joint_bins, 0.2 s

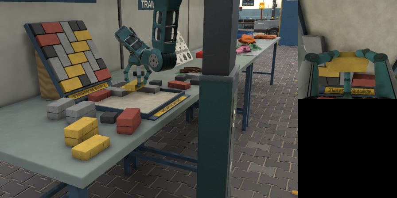R joints 28 -1 116 -43 -112 -104, 291 -193 80, 0 0 -100, 54 84 0, 63, tips 0 -33 150, 29 17 150, -45 26 152. Torso joints 787. Base. Camera -264 1046 414, 36 -89 -29, -93 -37 -2

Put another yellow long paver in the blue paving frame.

139 132 121 129 129 130 83 128 128 128 128 129 128 128 128 128 128 128 128 128
